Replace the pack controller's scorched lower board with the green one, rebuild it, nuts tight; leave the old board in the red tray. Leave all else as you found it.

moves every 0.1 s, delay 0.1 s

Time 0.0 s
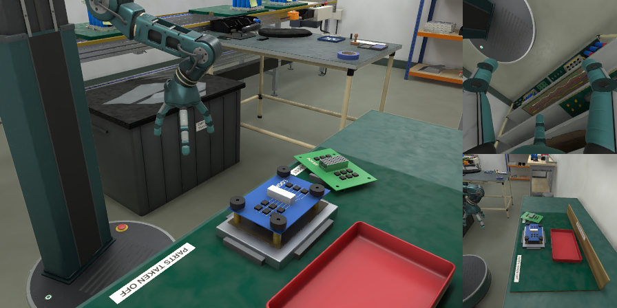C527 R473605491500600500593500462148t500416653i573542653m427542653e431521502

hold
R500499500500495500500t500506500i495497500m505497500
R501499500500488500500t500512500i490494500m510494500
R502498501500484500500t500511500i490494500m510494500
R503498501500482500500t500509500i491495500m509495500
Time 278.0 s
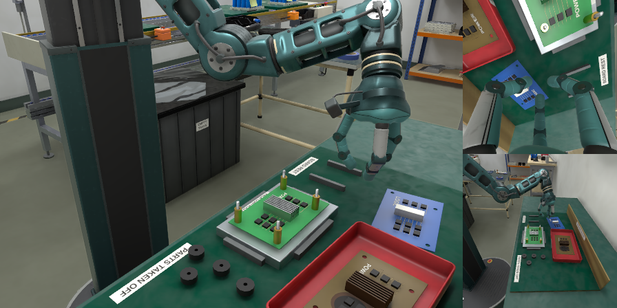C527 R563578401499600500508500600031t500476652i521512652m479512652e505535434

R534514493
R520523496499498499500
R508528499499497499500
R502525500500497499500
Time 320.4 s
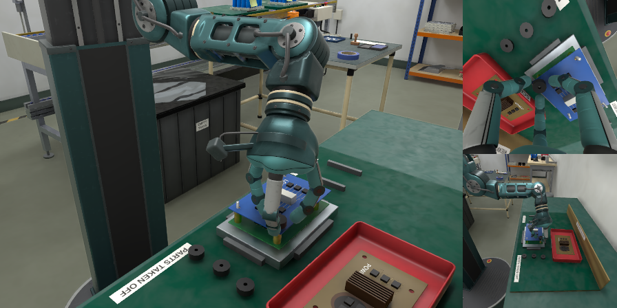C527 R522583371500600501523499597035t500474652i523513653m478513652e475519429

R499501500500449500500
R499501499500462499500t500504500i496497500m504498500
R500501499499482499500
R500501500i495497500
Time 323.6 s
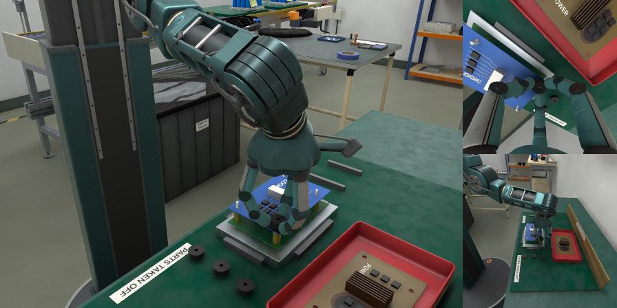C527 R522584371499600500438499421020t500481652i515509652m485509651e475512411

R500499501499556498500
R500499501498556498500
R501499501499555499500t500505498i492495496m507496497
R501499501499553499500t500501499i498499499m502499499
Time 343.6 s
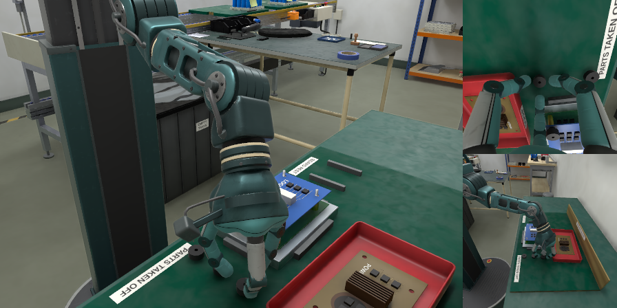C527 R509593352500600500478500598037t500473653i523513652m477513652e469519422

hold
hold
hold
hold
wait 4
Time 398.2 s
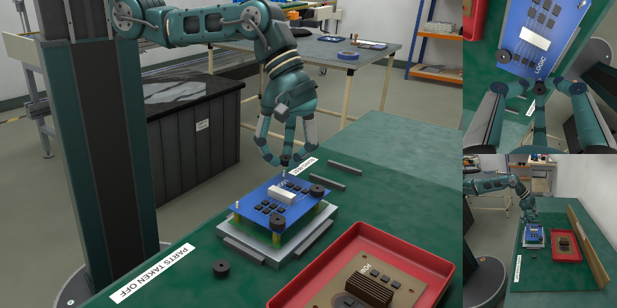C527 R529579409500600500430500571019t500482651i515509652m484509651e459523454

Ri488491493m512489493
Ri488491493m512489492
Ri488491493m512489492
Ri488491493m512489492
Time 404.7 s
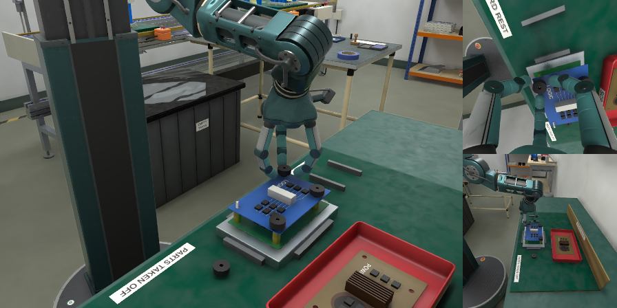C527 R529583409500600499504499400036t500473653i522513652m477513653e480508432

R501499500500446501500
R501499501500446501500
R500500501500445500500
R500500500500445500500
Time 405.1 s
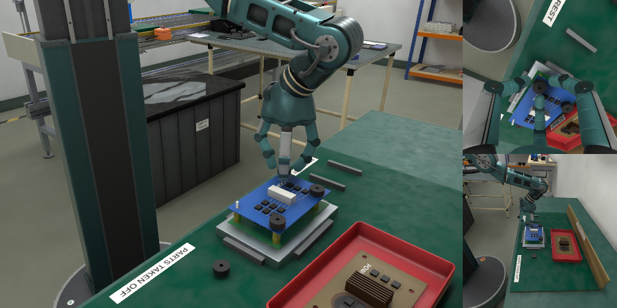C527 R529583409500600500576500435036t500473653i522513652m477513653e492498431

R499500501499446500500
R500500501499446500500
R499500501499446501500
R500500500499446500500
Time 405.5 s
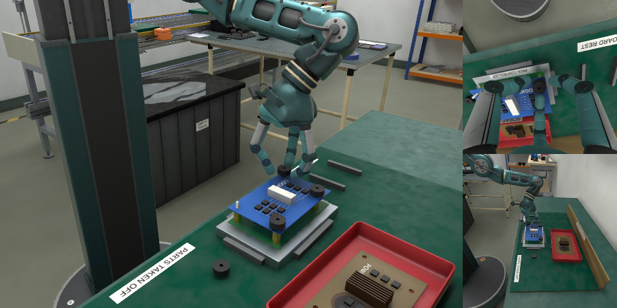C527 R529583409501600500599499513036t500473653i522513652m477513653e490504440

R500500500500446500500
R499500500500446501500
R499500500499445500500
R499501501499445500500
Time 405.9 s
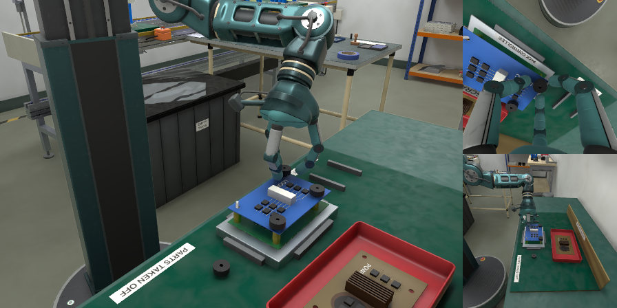C527 R529583409500600500558500582036t500473653i522513652m477513653e479514449

R499501501500446500500
R499500500500446500500
R500500500500447500500
R500500500500449500500
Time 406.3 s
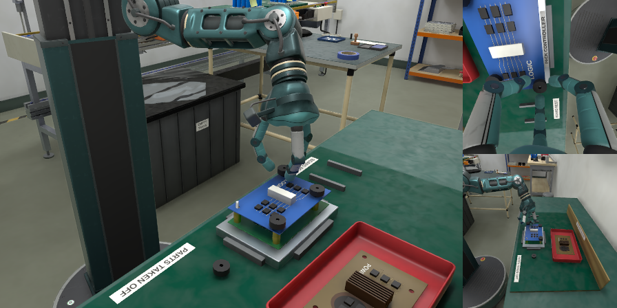C527 R529583410499600500469500595036t500473653i522513652m477513653e465521454

R500500499499460499500t500505500i497498501m505497500
R499501499499480499500
Rt500505500i496498501m505497500
R499502500t500505500i495497500m504498500
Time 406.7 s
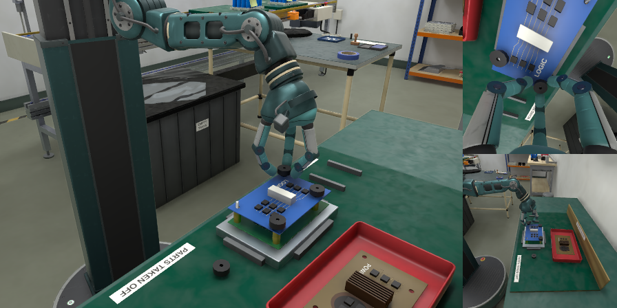C527 R529583409500600499429501571028t500478653i520512653m481511653e459523454

R500501500t500503499i496498498m504497498
Rt500502500i498499500m502499500
Rt500503499i495497498m505497498
R500500500500509500500t500508497i490494496m509495496
R500500500501528500500t500511495i486492493m514492493
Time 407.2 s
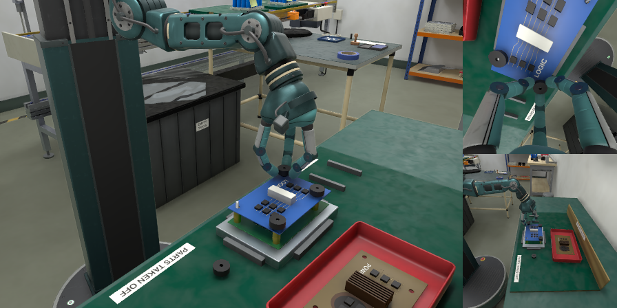C527 R529584409500600499430501571022t500481653i517510653m484509653e459523454

R500500500501543500500t500509496i489493494m512493494
R500500500500550500500t500507497i491495495m510494495
R500500501500553500500t500506497i492495496m509495495
R501500501500555500500i493496497m508495496
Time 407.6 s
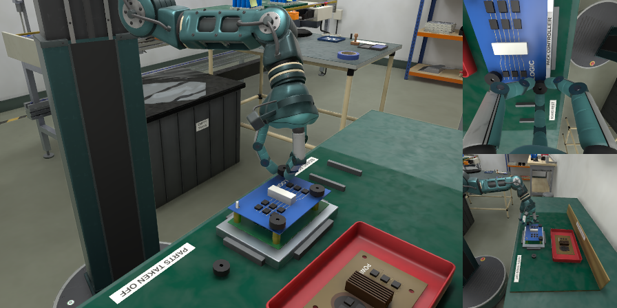C527 R529584409500600501469500595020t500482652i516509652m485509652e465521454

R501500500500555500500
R501499500500555500500t500508497i491494495m510494495
R501499501501555500500t500509496i488493494m512493494
R501500500501555500500t500510496m512492493
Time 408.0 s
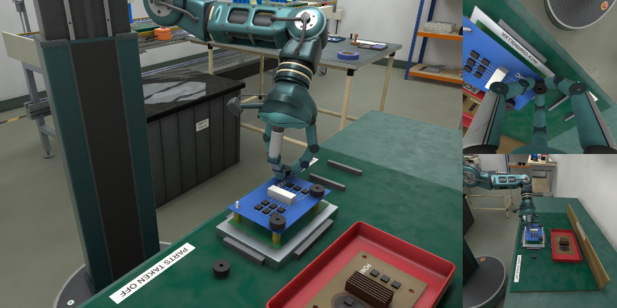C527 R529584409501600499558500582020t500482652i516509652m485509652e479514449

R501500500501555500500
R501499500501555500500t500509496i489493494
R501499500501555500500
R501499500501555500500i489493494m511493494
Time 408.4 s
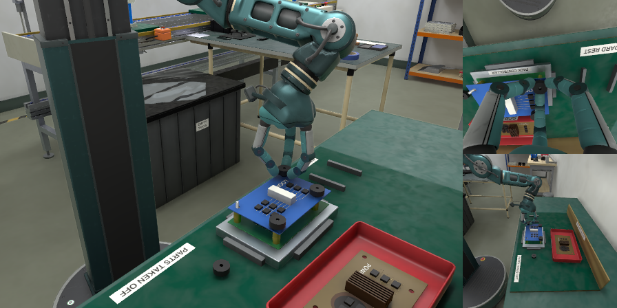C527 R529584409500600499599500512019t500482652i516509652m485509652e490504440

R501499500501554499500
R501499500500554499500
R501499499500555500500
R501499499500555499500m512492493
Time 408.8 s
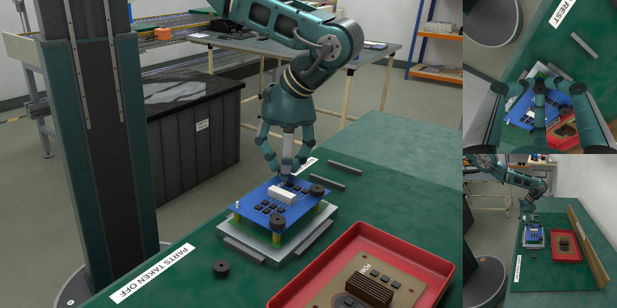C527 R529584409500600499576500435020t500482652i516509652m484509652e492498431

R501499499500555499500
R501499499500555499500
R500500499500555499500
R500499499500554499500
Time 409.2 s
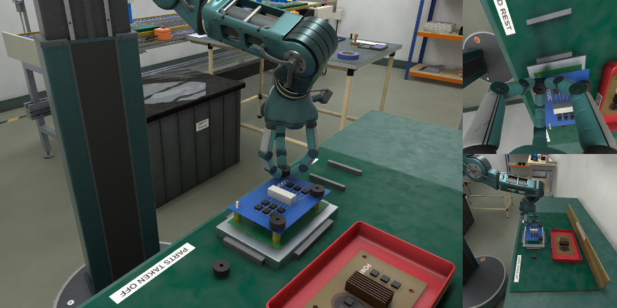C527 R529584409499600499502499400020t500482652i516509652m484509652e480507432

R500499500500554499500
R500500500500555499500t500510496i489493494m512491493
R500499500500555499500m512491493
R500499500500555500500i489493494m513491493
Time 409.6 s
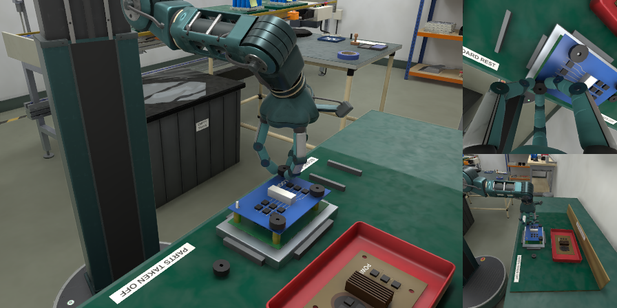C527 R529584409500600500428500431019t500482652i516509652m484509652e467517441

R500499500500554500500t500507497i492495496m509494495
R500499500500552500500t500502499i498499499m503498499
R500499500499548499500t500499500i501500500m499500500
R500498500499530499500t500498500i501501500m499501500
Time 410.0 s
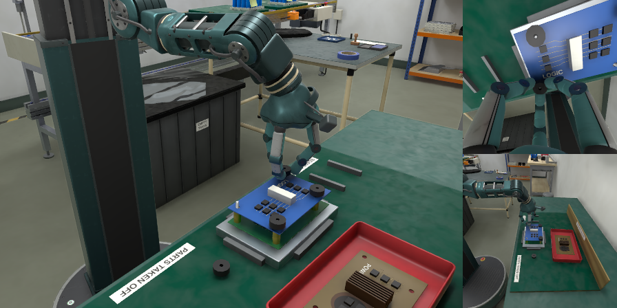C527 R529584409499600500400499505020t500482652i516509652m484509652e459522450

R500498500500507500500t500498500i501501500m499501500
R500499500500481500500t500498499i502501499m498501499
R499500500500461501500t500494500i504503500m495503500
R500500500500450501500i505503500m495503500
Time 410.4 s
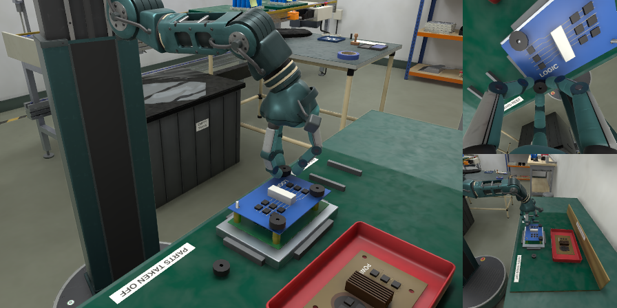C527 R529583409500600500402500519025t500479652i518510652m482510653e458522452

R500501500500447500500
R500500500500445500500
R500500500501445500500
R501500500501446500500
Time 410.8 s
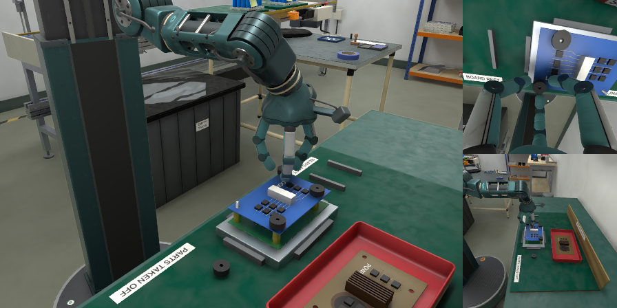C527 R529583409500600499417499444036t500474652i523513652m477513653e465519443

R501500499500446500500
R501499499500445500500
R500499500500445501500
R500500501500446501500
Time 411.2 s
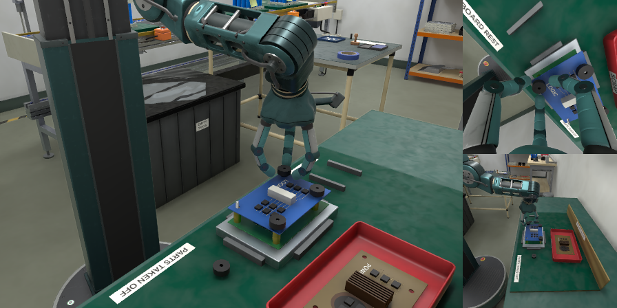C527 R529583409501600499486499401036t500474652i523513652m477513653e477510433

R501500501500446500500
R501499500500446500500
R500499500500445501500
R500499501500445501500
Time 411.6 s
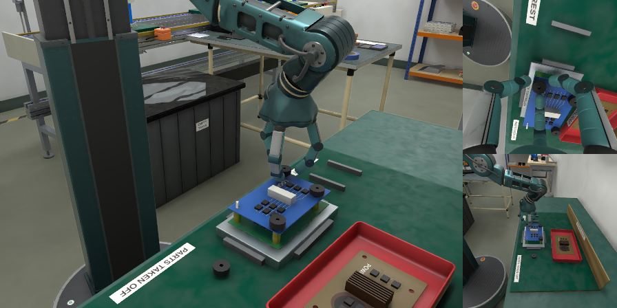C527 R529583409501600500563499422036t500474652i523513652m477513653e489500430

R500500501500446500500
R500500501499446500500
R500500501499446500500
R500500501500446500500
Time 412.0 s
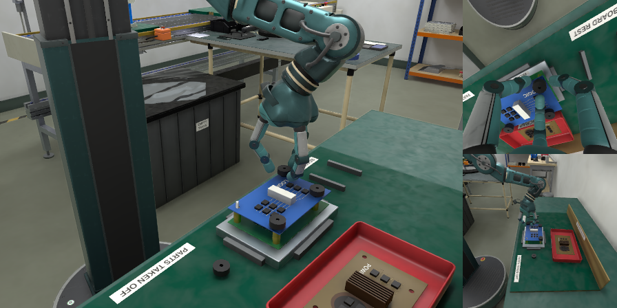C527 R529583409501600500599499484036t500474652i523513652m477513653e492501437

R500500500500445500500
R499500500499445500500
R499500500499446500500
R499500500499446500500
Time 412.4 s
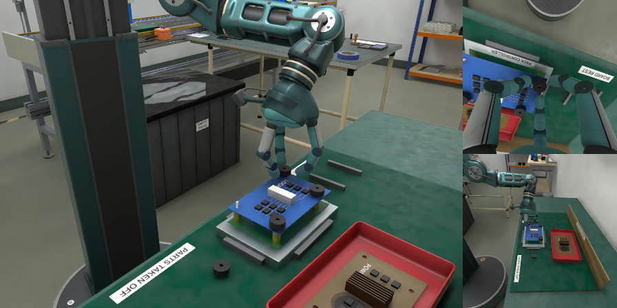C527 R529583409501600501579499562036t500474652i523513652m477513653e482512447

R499500501499446500500
R499501501500446500500
R499501500500446500500
R500500500500447500500
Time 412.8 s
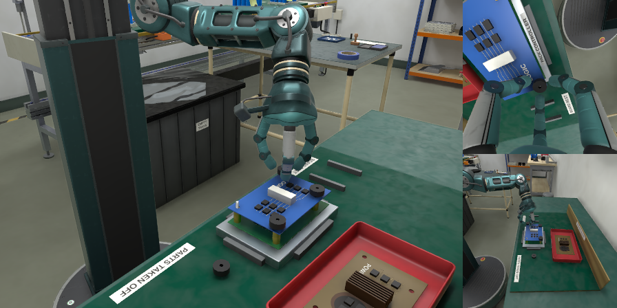C527 R529583410500600500497500600036t500474652i523513652m477513653e468520453

R500500500499449500500
R500500499499461499500t500505500i496498500m505497500
R499501499500482499500
R499502499i496498500m505497500
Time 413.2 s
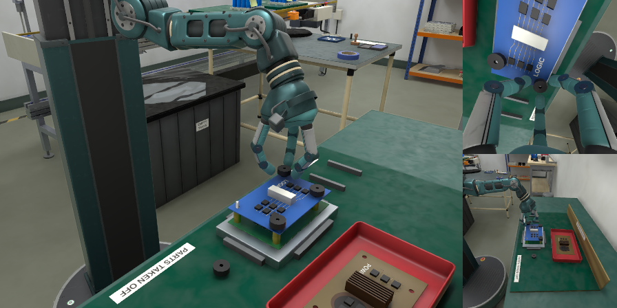C527 R529583410500600500432500573035t500475652i522513652m478513653e459522454

Rt500504500i496498500m504498499
Rt500501500i499499500
R500500500t500505498i494497497m507496497
Rt500508497i490494495m511493495
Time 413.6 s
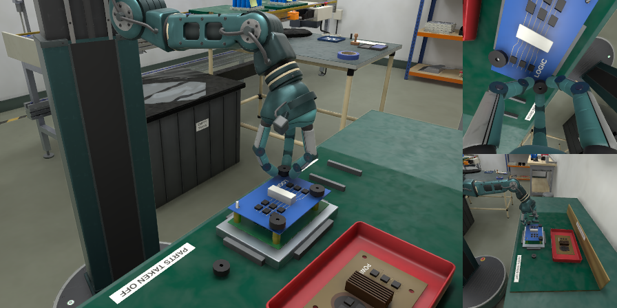C527 R529584409501600500430500571024t500480652i518510652m483510652e459523454

R500500500500510500500t500504498i495497497m506496497
R500499500500529500500t500504499i494497498m507496497
R500499500500544501500t500505498i493496497m509495496
R500500500500551501500t500507497i491495496m510494495
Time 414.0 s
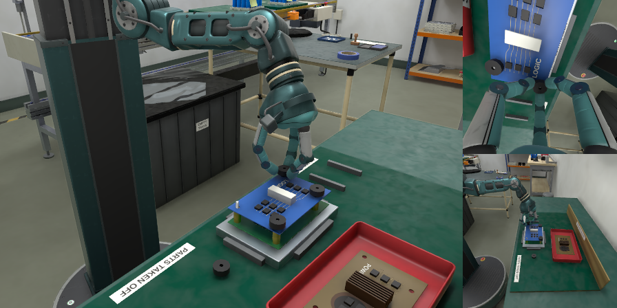C527 R529584410500600500453500588021t500481652i516509651m484509652e460522454

R500500500500554500500t500508496i490494495m511493494
R500499500500555500500t500509496i489493494m512493493
R500499500500555500500
R500499501500555500500
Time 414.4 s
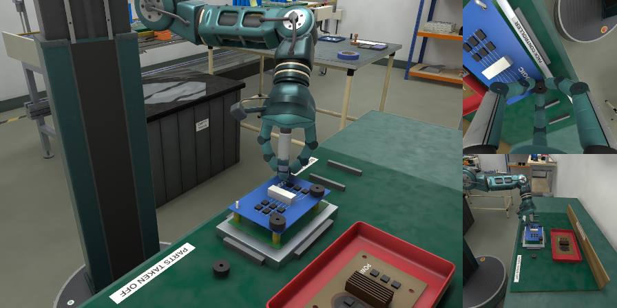C527 R529584409500600500532500595019t500482651i516509651m485509652e472518452

R500499501500555500500
R500499501500555500500
R500499501501555500500
R501499500501554500500
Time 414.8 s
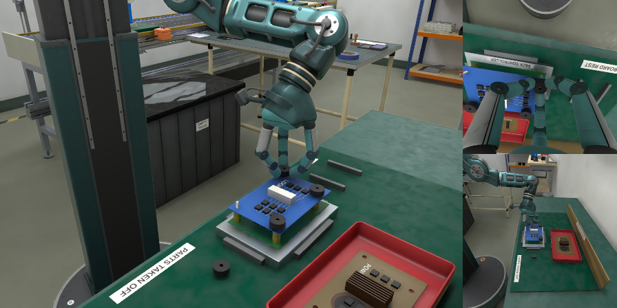C527 R529584409501600499592500540019t500482651i516509651m485509652e486509445

R501499500501554500500
R501499500500555500500
R501499500500555500500
R501499500500555499500
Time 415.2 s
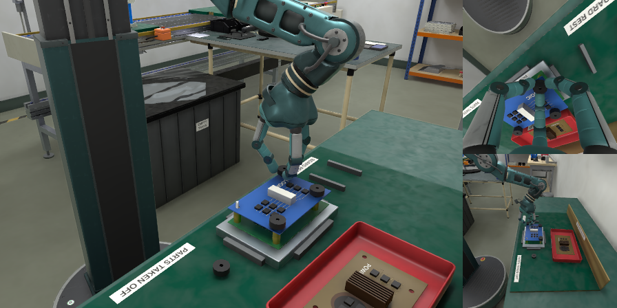C527 R529584409500600499595500469019t500482651i516509651m485509651e494498434

R501499500500555499500
R501499500500555499500
R501499500501554499500
R501499500501554499500
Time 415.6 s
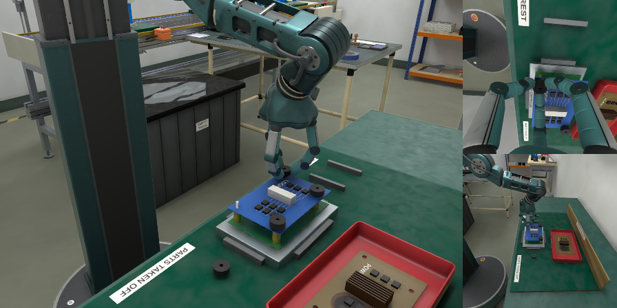C527 R529584409499600499541499409019t500482652i516509651m485509652e487502430

R501499500500555499500
R501499500500555499500
R501499499500555499500
R501499499500555500500
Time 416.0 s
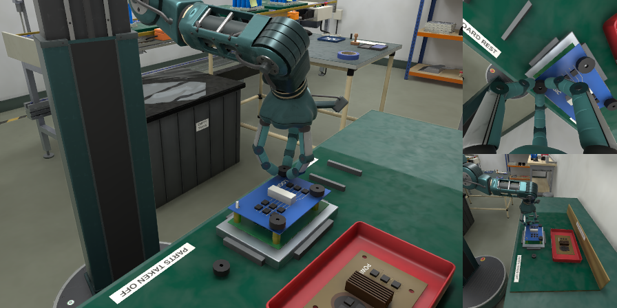C527 R529584410500600500450500413019t500482651i516509651m485509652e473513436

R501499499499554500500
R500499499499554499500
R500499499499554499500t500506498i493496497m508495496
R500499499500553499500t500501499i498499499m502499499
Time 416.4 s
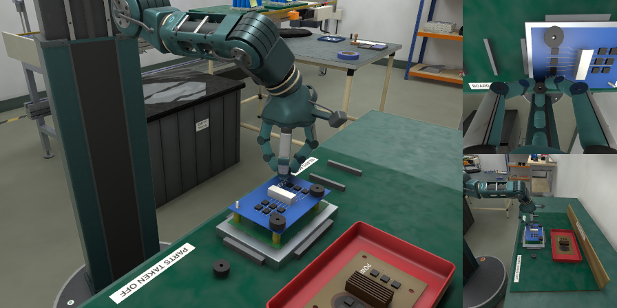C527 R529584410500600500403500478019t500482652i516509651m485509652e462520446

R500499500500547499500t500499500i501500500m499500500
R500498500499527499500t500498500i501501500m499501500
R500498500500504500500t500498500i502501500m499501500
R500499500500479501500t500498500m498501500
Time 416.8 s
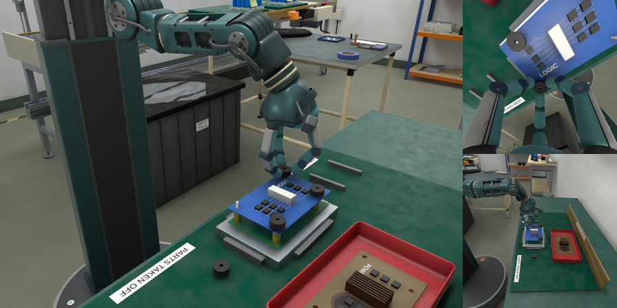C527 R529583409501600499405501530024t500480652i518510652m482510652e458523453

R499500500500460501500t500495500i504502500m496502500
R500500500500450500500m496502500
R500500500500446500500t500496500
R500500499500445500500i502501500m498501500
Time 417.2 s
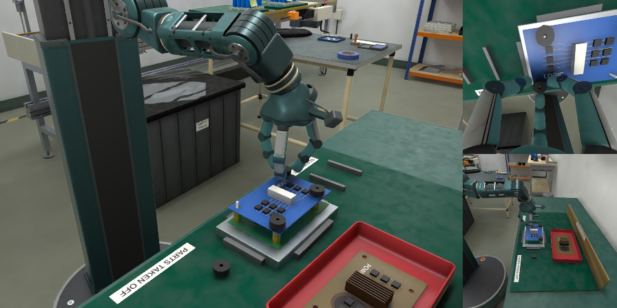C527 R529583409500600499404500470032t500475652i521512652m479512652e461521448

R500500499500446500500
R501500500500446500500
R501500500501445501500
R500500500500445501500
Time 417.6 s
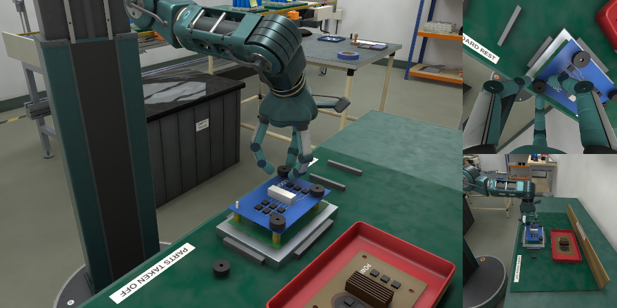C527 R529583409501600499457499410035t500474652i522513652m478513652e470515438

R501499500500446500500
R501499500500446501500
R500499501500445501500
R500500501500446500500
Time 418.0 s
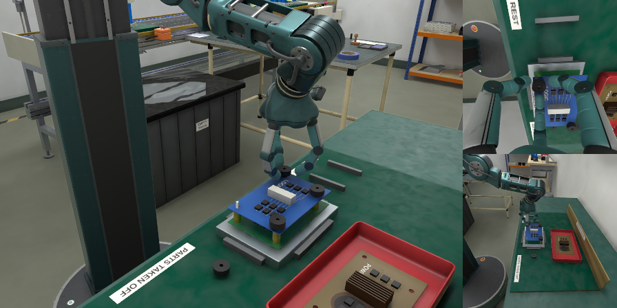C527 R529583409500600499528499404035t500474652i522513652m478513652e484504431

R501500501500446500500
R501499501500445501500
R500499500500445501500
R500500500500446500500
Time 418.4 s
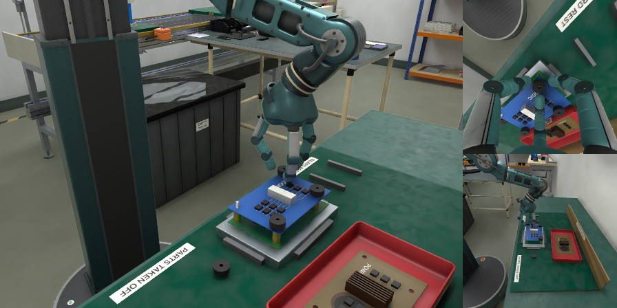C527 R529583409500600500594500466035t500474652i522513652m478513652e493498433

R499500501499446500500
R499500501499446500500
R499500500499446500500
R500500500500446500500
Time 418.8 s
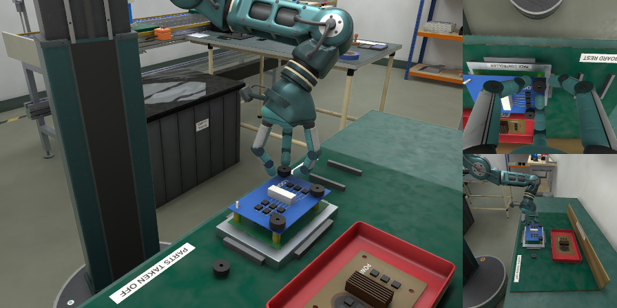C527 R529583409501600500589499546035t500474652i522513652m478513652e488507443

R500501501500445501500
R499501500499445500500
R499500500499446500500
R499500501500446500500
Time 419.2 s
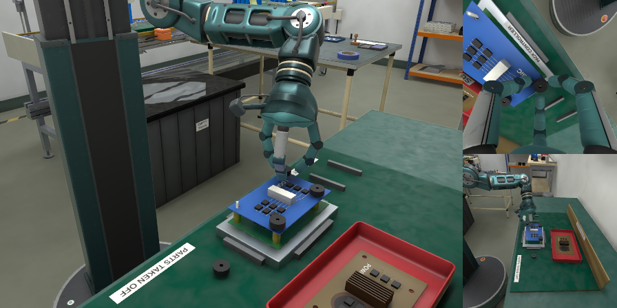C527 R529583409500600500525500597035t500474652i522513652m478513652e475516451

R499500501500446500500
R499500500500447499500
R499500499500450499500i501500500
R500501499499464499500t500504500i497498500m504498500
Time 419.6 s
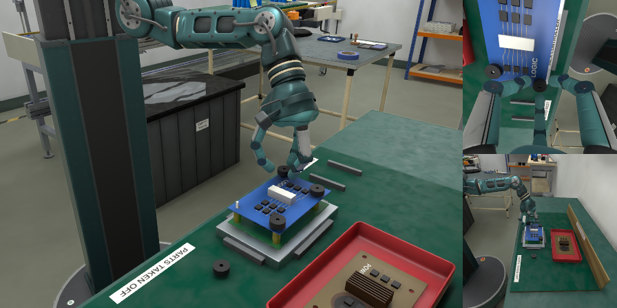C527 R529583410500600501448500585035t500474652i522513652m478513652e462522454

R500502499499484500500
Rm504498500
Rt500504501i497498501m504498500
Ri497498501m503498500
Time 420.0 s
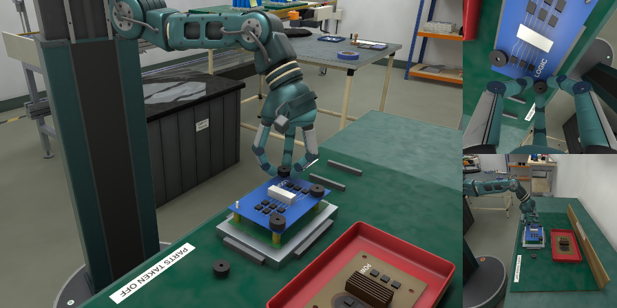C527 R529583409500600500429500571028t500478652i520511652m481511652e459522454

Rt500503500i496498500
Rt500502498i496498498m504498498
R500500500500512500500t500505497i492496496m508495496
R500500500500532500500t500506497i491495495m510494495
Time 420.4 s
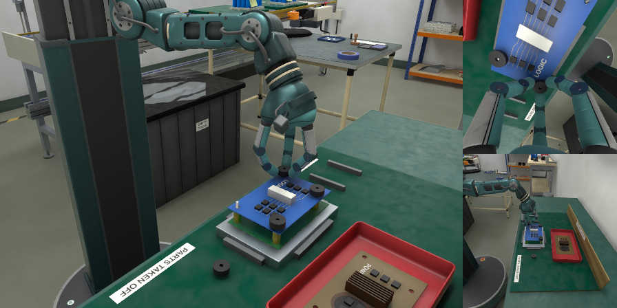C527 R529584409500600500431500573022t500481652i517510652m483510652e459523454

R500500500500545500500t500506498
R500500500500551500500t500507497i491495496m510494495
R500499500500554500500t500508496i490494495m511493494
R501499500500555500500t500509496i489494494m512493493
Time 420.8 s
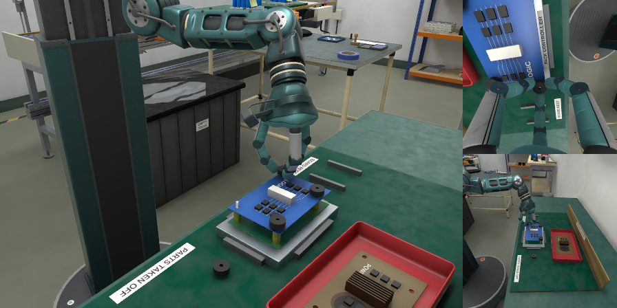C527 R529584410500600500493500600020t500482652i516509651m484509652e465521454

R501499500500555500500
R500499500500555500500
R500499500500555500500m512493494
R500499500501555500500
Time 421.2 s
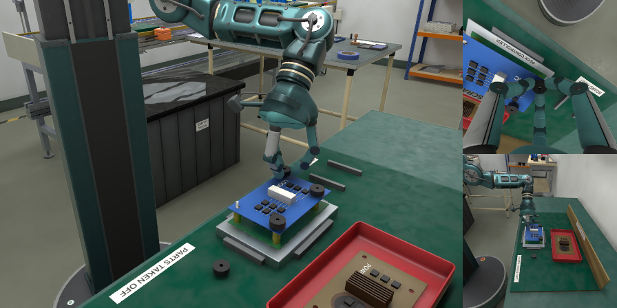C527 R529584409501600500569500572019t500482651i516509651m485509651e479514449

R500499500501555500500
R500499500500555500500
R500499500500554500500
R500499500501554500500
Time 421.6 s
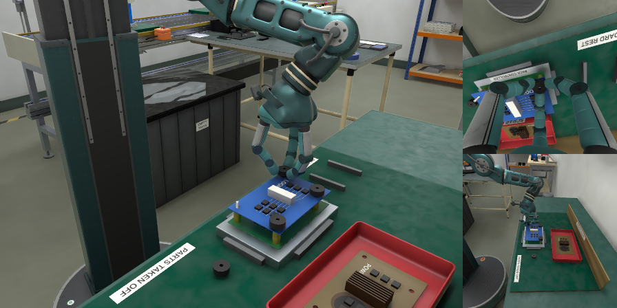C527 R529584409500600499600500497019t500482651i516509651m485509652e491503439

R500499500501555500500
R500499500500555500500
R500499500500554499500
R500499500500554499500
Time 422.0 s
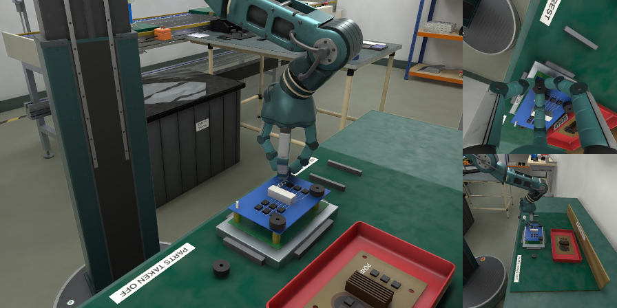C527 R529584409500600499565500424019t500482651i516509651m485509652e492498431

R500499500501555499500i490493495m512492494
R500499500501555499500i490493495m512492493
R500499500500555499500i491493495m512491493
R501499500500554500500i490493495m512491494
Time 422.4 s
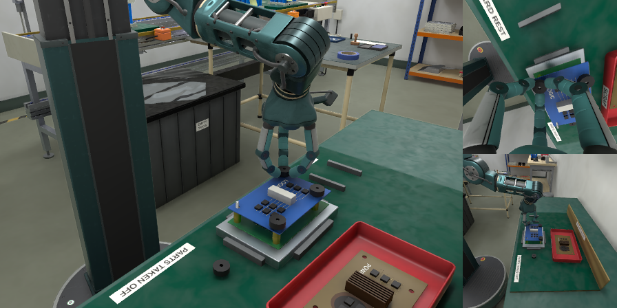C527 R529584409500600500488500401019t500482651i516509651m485509652e479508432

R501499500500554500500i491493495m512491493
R500499500500555499500i491493495m512491493
R500499500500555499500t500509496i491493495m512491493
R501499500500555499500i491493495m512491493
